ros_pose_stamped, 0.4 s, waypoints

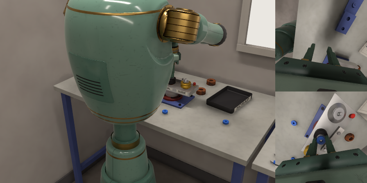R 423 35 150, 0 0 -100, 70 72 0, 27. L 297 205 111, 0 0 -100, 99 12 0, 40. Base. Camera -816 -721 798, 70 55 -46, 61 -79 -3
right_pose: {position: {x: 0.4235, y: 0.0351, z: 0.1501}, orientation: {x: 0.376, y: 0.927, z: 0.000, w: 0.000}}
right_gripper: {position: 0.0266}
left_pose: {position: {x: 0.2967, y: 0.2049, z: 0.1110}, orientation: {x: 0.665, y: 0.747, z: 0.000, w: 0.001}}
left_gripper: {position: 0.0402}
base: {forward: 0.0000, left: 0.0000, turn_left: 0.000}

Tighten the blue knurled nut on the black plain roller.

right_pose: {position: {x: 0.4237, y: 0.0344, z: 0.1507}, orientation: {x: 0.284, y: 0.959, z: 0.000, w: 0.000}}
right_gripper: {position: 0.0405}
left_pose: {position: {x: 0.2970, y: 0.2049, z: 0.1109}, orientation: {x: 0.665, y: 0.747, z: 0.000, w: 0.001}}
